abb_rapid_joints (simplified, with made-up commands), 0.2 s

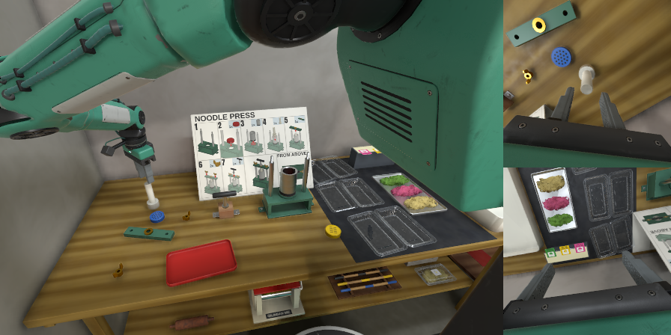R joints 76 49 -79 103 81 -92 53, 583 -256 1126, 0 0 -100, 0 100 0, 110. L joints 45 61 -67 71 77 -66 -42, 568 564 889, 2 -1 -100, 76 65 0, 42. Torso joints 831. Base. Camera -182 326 1346, 84 -14 -52, -17 -99 -2
T_ROB_R: MoveAbsJ [75.7,49.1,-79.1,102.9,80.8,-92.1,52.8], v10, fine, tool0;
T_ROB_R: g_MoveTo 110.0;
T_ROB_L: MoveAbsJ [45.0,61.4,-67.0,70.6,76.5,-65.7,-42.1], v10, fine, tool0;
T_ROB_L: g_MoveTo 42.0;
Set_torso [830.6];
Set_base [0.0,0.0,0.0];

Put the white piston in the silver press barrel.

T_ROB_L: MoveAbsJ [43.8,60.7,-67.1,69.1,76.5,-64.3,-42.9], v80, fine, tool0;
Set_base [0.0,-0.2,0.0];
